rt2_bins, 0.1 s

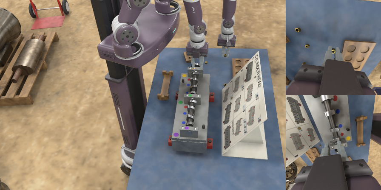R 296 18 219, 1 -1 -100, -97 -26 0, 27. L 328 347 59, 0 0 -100, 97 23 0, 12. Base. Camera 768 -1077 1196, -43 58 -69, 86 50 -12

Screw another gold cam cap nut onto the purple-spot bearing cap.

0 125 146 124 127 128 124 182 128 128 128 128 128 128 255 128 128 128
